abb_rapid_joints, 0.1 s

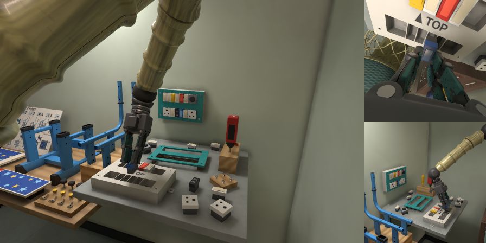R joints 139 26 34 118 -37 -72 33, 531 -148 116, -45 -12 -89, 26 -97 -1, 21. Torso joints 584. Base. Camera 103 -576 394, 84 47 -25, 50 -87 3
MoveAbsJ [138.8,25.7,34.4,118.3,-36.6,-72.3,33.3], vmax, fine, tool0;
g_MoveTo 21.2;
Set_torso [584.1];
Set_base [0.0,0.0,0.0];

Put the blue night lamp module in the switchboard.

MoveAbsJ [139.5,26.3,33.1,119.7,-35.6,-70.5,36.2], vmax, fine, tool0;
g_MoveTo 12.9;
